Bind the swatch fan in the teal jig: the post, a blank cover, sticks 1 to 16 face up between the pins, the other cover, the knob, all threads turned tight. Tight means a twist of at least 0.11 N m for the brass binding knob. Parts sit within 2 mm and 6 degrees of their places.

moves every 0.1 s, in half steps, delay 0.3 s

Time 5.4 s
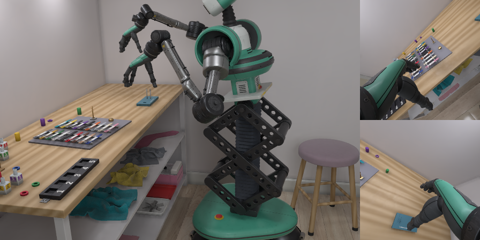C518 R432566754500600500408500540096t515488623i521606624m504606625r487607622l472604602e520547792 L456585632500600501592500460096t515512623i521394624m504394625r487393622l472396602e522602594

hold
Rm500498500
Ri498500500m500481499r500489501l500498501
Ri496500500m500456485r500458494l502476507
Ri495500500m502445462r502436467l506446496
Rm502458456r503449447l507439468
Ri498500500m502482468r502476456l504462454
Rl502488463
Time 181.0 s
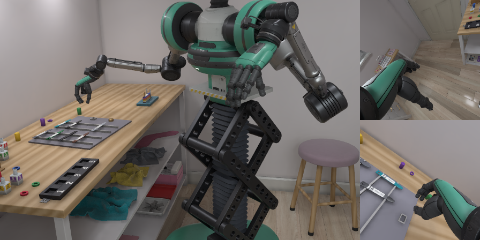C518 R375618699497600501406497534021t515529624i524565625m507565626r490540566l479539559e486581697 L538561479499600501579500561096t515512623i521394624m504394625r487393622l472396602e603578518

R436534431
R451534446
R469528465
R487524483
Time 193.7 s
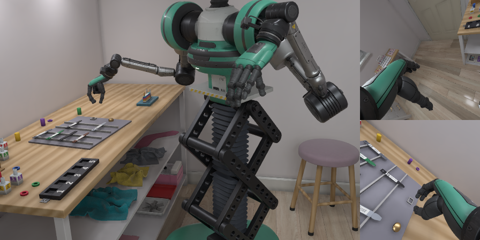C518 R393617692497600501404497528021t515529624i524564625m506565625r490540566l479539560e501586693 L538561479499600501579500561096t515512623i521394624m504394625r487393622l472396602e603578518

R442504411498502500500e427506464
R442508411500502500500e428506460
R442512411500502502500e430502454
R442518411500502502500
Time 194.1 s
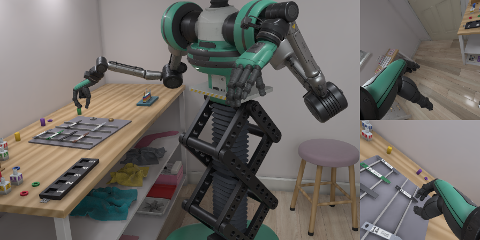C518 R380617673497600501405497530021t515529624i524564625m506565625r490540566l479539560e485588688 L538561479499600501579500561096t515512623i521394624m504394625r487393622l472396602e603578518

R442524413
R447530418498502500500
R453534426
R465534441
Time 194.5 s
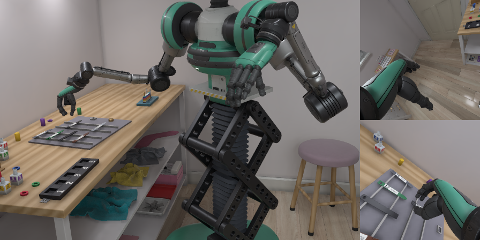C518 R368620654497600502405497531021t515529624i524564625m506565625r490540566l479539560e470589678 L538561479499600501579500561096t515512623i521394624m504394625r487393622l472396602e603578518

R479530464500500502500
R491522485
R498514496
R500506500
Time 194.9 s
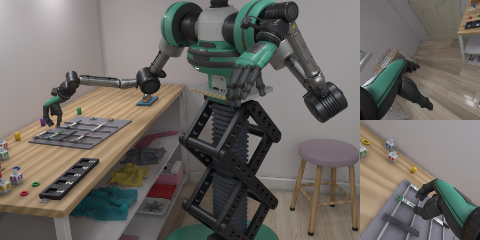C518 R358627638498600501405497532021t515529624i524564625m506565625r490540566l479539560e460588665 L538561478499600501579500561096t515512623i521394624m504394625r487393622l472396602e603578518

hold
hold
R500500500
hold
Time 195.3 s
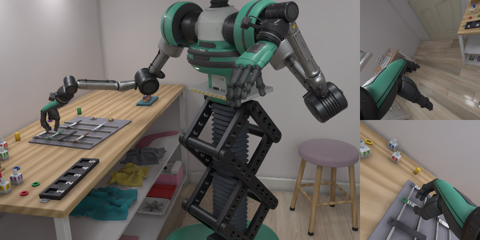C518 R356630636497600501405496532021t515529624i524564625m506565625r490540566l479539560e459588663 L538561479499600501579500561096t515512623i521394624m504394625r487393622l472396602e603578518

R500506500
R502516500
R502526500
R502530500
R500526500
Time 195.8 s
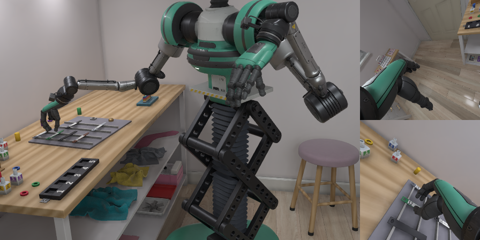C518 R356631636497600501405496532021t515529624i524564625m506565625r490540566l479539560e459588663 L538561479499600501579500561096t515512623i521394624m504394625r487393622l472396602e603578518

R500518498
R500508500
R500502500
Rt500505500i500495500m500495500
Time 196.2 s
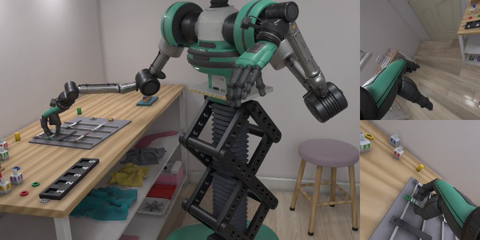C518 R357636636497600501405497532021t515529624i524564625m506565625r490540566l479539560e460589662 L538561479499600501579500561096t515512623i521394624m504394625r487393622l472396602e603578518

hold
Ri500495500m500494500
Rt500504500i500495500m500494500
Rt501500500i500498500m500499500
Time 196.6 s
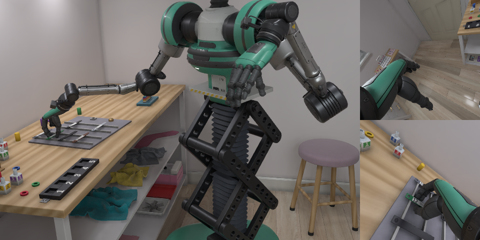C518 R357638636497600501405496532019t515530624i524563625m506564626r490540566l479539560e460589662 L538561479499600501579500561096t515512623i521394624m504394625r487393622l472396602e603578518

Rt501507498i499497499m500497498r500501499l500500499
Rt502514495i499495497m500495496r500500497l501500497
R500494500t502519494i498493497m499493496
R500482500t501517494r500500497
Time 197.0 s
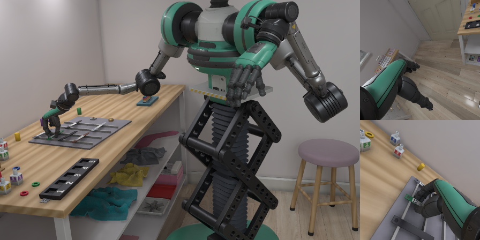C518 R357637636497600501405496532012t515532625i524558626m506559626r490540566l479539560e460589662 L538561479499600501579500561096t515512623i521394624m504394625r487393622l472396602e603578518

R503464506i498491497m499492497r500500497l501500497
R512444517r500500497
R523438536r500500497
R539444561r500500497l500500498
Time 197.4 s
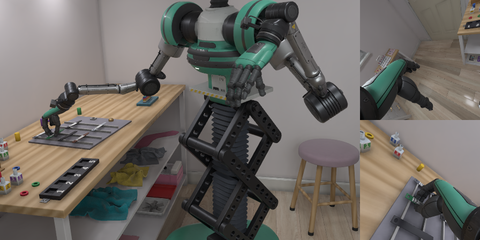C518 R357636636497600501405496532009t515535624i523559625m506559625r490540563l479539557e460589662 L538561479499600501579500561096t515512623i521394624m504394625r487393622l472396602e603578518

R551456578
R556464588e554496572
R558470591500498498500r500501498l500501498
R560474593
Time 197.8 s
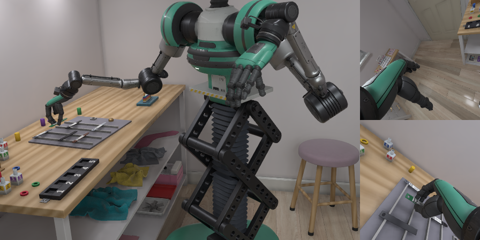C518 R361624644496600501405496532009t515535624i523559625m506559625r490540560l479539554e464589670 L538561478499600501579500561096t515512623i521394624m504394625r487393622l472396602e603578518

R560480593
R560486593r499501499l500501499
R560490593500498500500
R560492593
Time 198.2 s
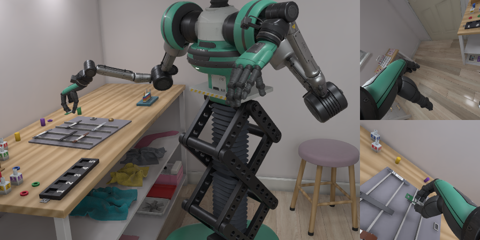C518 R374617663496600501405496531009t515535624i523559625m506559625r490540557l479540552e477588684 L538561479499600501579500561096t515512623i521394624m504394625r487393622l472396602e603578518

R560496595t501516495r500502499l500501500
R560498595
R560500593500498498500
R560500593e564478519
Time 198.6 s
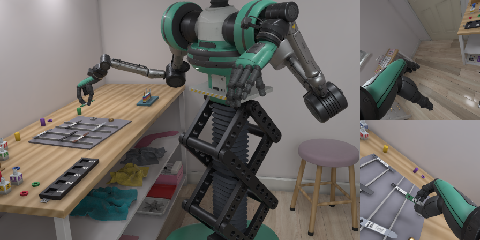C518 R387615682496600501405496530009t515535624i523559625m506559625r490541556l478541551e493587691 L538561479499600501579500561096t515512623i521394624m504394625r487393622l472396602e603578518

R560500593e560476517
R560500595502500500500
R560502595502498500500
R560502593
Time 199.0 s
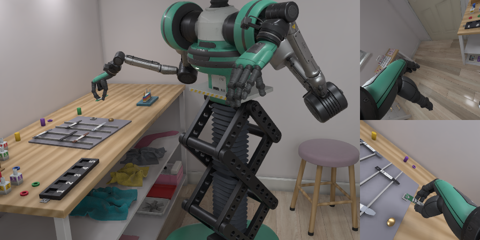C518 R400614703497600501404497529009t514534624i523558625m506559625r490543556l478542551e508584695 L538561479499600501579500561096t515512623i521394624m504394625r487393622l472396602e603578518

R560500593
R560500593
R560500593
R560500593500498500500
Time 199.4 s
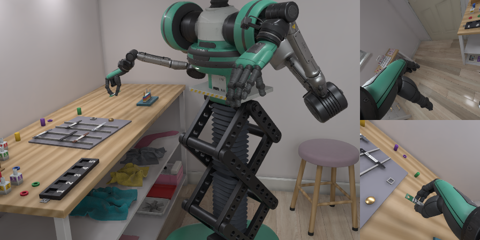C518 R413614723497600501404496528009t514534624i523558625m506559625r490543556l478542551e519579697 L538561479499600501579500561096t515512623i521394624m504394625r487393622l472396602e603578518

R560500593
R560500593
R560502593
R560504591
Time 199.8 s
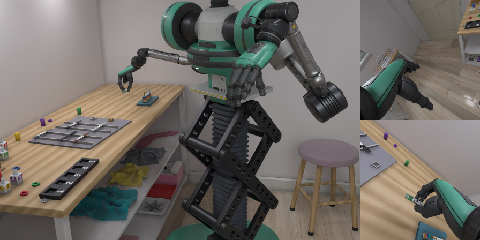C518 R425614743497600501404496528009t514534624i523558625m506559625r490543556l478542551e525574699 L538561479499600501579500561096t515512623i521394624m504394625r487393622l472396602e603578518

R553506582
R542512567
R530512546
R516508527
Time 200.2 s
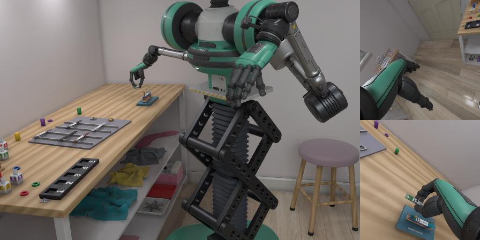C518 R438615763496600501404496527009t514534624i523558625m506559625r490543556l478542551e525570702 L538561479499600501579500561096t515512623i521394624m504394625r487393622l472396602e603578518

R509506513
hold
R502500502
hold
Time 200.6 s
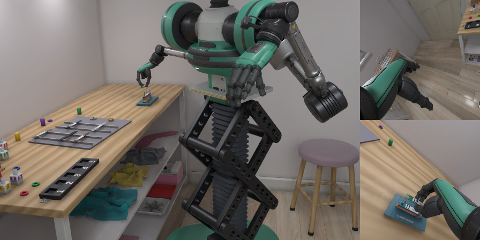C518 R445617774496600501404496527009t514534624i523558625m506559625r490543556l478542551e523569704 L538561479499600501579500561096t515512623i521394624m504394625r487393622l472396602e603578518

R500500500
hold
R500500500500498500500
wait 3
R500500498
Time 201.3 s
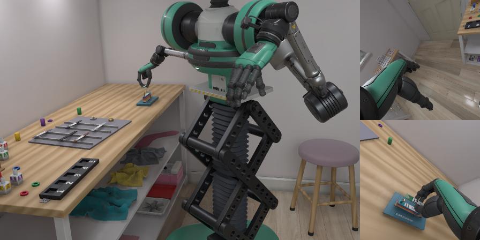C518 R446617774497600501404496527009t514534624i523558625m506559625r490543556l478542551e523569704 L538561479499600501579500561096t515512623i521394624m504394625r487393622l472396602e603578518

R502502496
R504504498t500516494i499492497m500493497
R504506498
R504512498
R502514500
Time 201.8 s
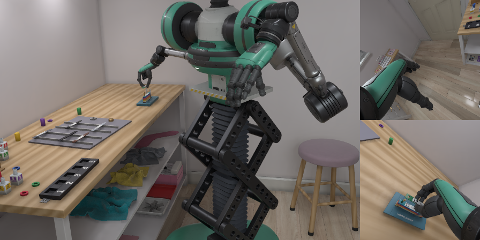C518 R446618774497600501404496527009t514534624i523558625m506559625r490543556l478542551e523569704 L538561479499600501579500561096t515512623i521394624m504394625r487393622l472396602e603578518

R500516500
R498514500
R500512500
R500508502t503516495i499493498
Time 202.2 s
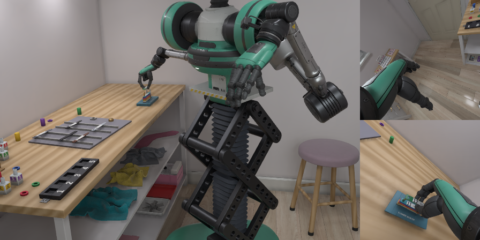C518 R447620774496600501404496527009t513535624i524558625m506559625r490543556l478542551e523570703 L538561479499600501579500561096t515512623i521394624m504394625r487393622l472396602e603578518

R500506500
R500504500
R500504500
hold
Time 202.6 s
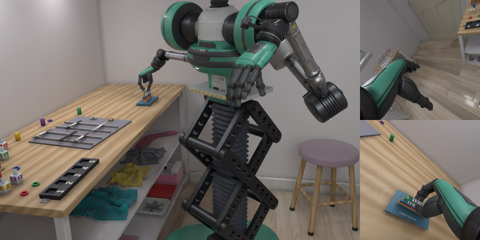C518 R447623774497600501404496527009t513535624i524558625m506559625r490543556l478542551e522570703 L538561479499600501579500561096t515512623i521394624m504394625r487393622l472396602e603578518

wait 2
R500500500
R500504500
R500506500
R498504500
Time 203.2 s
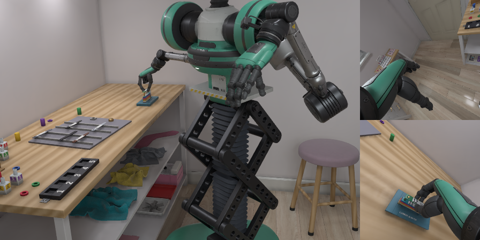C518 R447624774497600501404496527009t514535624i524558625m506559625r490543556l478542551e522571703 L538561479499600501579500561096t515512623i521394624m504394625r487393622l472396602e603578518

R498504500
R500504500
R500504500
R500504500
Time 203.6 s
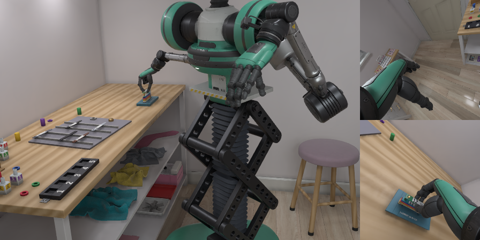C518 R446625774496600501404496527009t514535624i524558625m506559625r490543556l478542551e521571703 L538561479499600501579500561096t515512623i521394624m504394625r487393622l472396602e603578518

hold
hold
hold
R500496502
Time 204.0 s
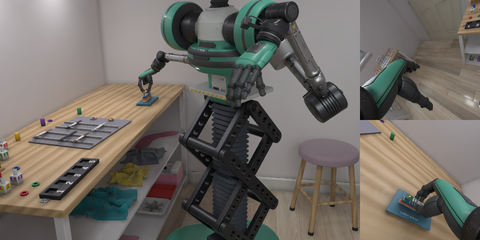C518 R446625774496600501404496527009t514535624i524558625m506559625r490543556l478542551e521571703 L538561479499600501579500561096t515512623i521394624m504394625r487393622l472396602e603578518

R502494502
R502494500
R500496500
hold
R500500500
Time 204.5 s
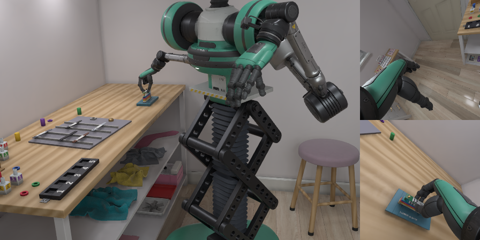C518 R447625774497600501404496527009t514535624i524558625m506559625r490543556l478542551e521571703 L538561479499600501579500561096t515512623i521394624m504394625r487393622l472396602e603578518

R500504500
hold
R500504500
R500504500
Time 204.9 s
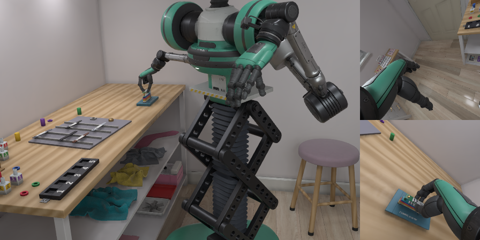C518 R447624774497600501404496527009t514535624i524558625m506559625r490543556l478542551e521571703 L538561479499600501579500561096t515512623i521394624m504394625r487393622l472396602e603578518

hold
hold
hold
R500506500
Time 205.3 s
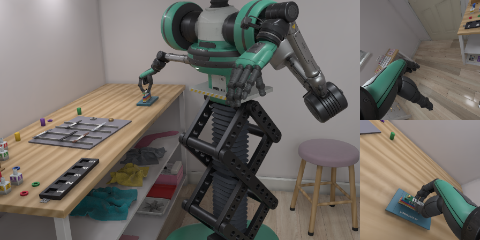C518 R447626774496600501404496527009t514535624i524558625m506559625r490543556l478542551e521571703 L538561479499600501579500561096t515512623i521394624m504394625r487393622l472396602e603578518

R500512500
R500516500
R500516500t502512496i499493497m500494497
Rt501504499i500498499m500498499
R500504498t500499500i500501500m500501500
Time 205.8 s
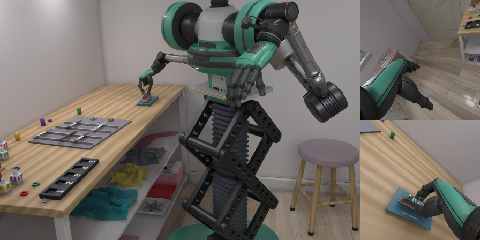C518 R447627774496600501404496527009t514535624i524558625m506559625r490543556l478542551e521572703 L538561479499600501579500561096t515512623i521394624m504394625r487393622l472396602e603578518

Rt500499500i500502500m500501500
R500500500t500499500i500502500m500502500
Rt500498500i500503500m500502500
Rt500496500i500504500m500504500
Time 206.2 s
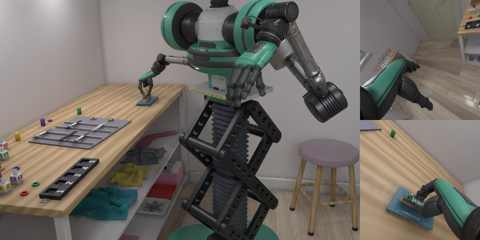C518 R447629774496600501404496527011t514533624i524559625m507560625r490543556l478542551e520572702 L538561479499600501579500561096t515512623i521394624m504394625r487393622l472396602e603578518

Rt500497500r500499501l500499501
R500496500r500497503l500500503
R500478498r500498506l500499504
R497456494t501500500r500499504l501497504
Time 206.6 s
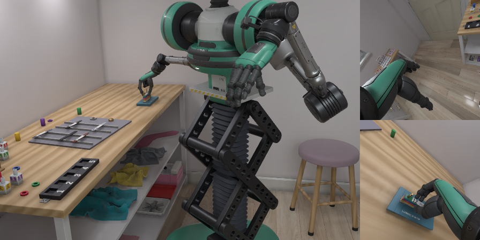C518 R447629774496600501404496527017t514531624i524562625m507563626r490543556l478542551e520572702 L538561479499600501579500561096t515512623i521394624m504394625r487393622l472396602e603578518

R492446479r500500503l501498505
R484448457r500500502l500500503
R474464430r500500502l500500503
R464480409r500500502
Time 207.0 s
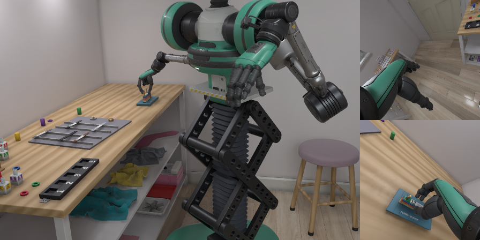C518 R446625774496600501404496527020t514529624i524564625m507565626r490540561l478540555e522571703 L538561479499600501579500561096t515512623i521394624m504394625r487393622l472396602e603578518

R459492399r500500502
R457498397r500500502l501500501
R457500397498502500500r500500502
R459500397i499500500
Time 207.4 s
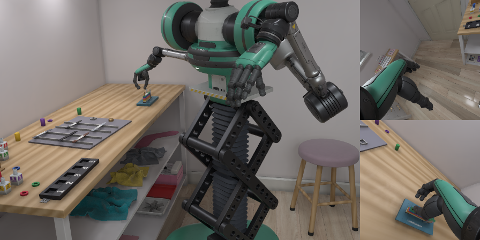C518 R441617760497600501404496527020t515529624i524564625m507565626r490540563l478539559e528572699 L538561479499600501579500561096t515512623i521394624m504394625r487393622l472396602e603578518

R459500395
R459500395
R459500397500502500500
R459500397
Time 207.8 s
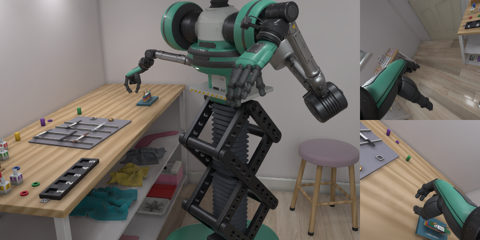C518 R432617738497600501404496528020t515529624i524564625m507565626r490540566l479539560e532576694 L538561479499600501579500561096t515512623i521394624m504394625r487393622l472396602e603578518

R457498397
R459500397498502500500
R459500397e467522493
R457498395e464500521
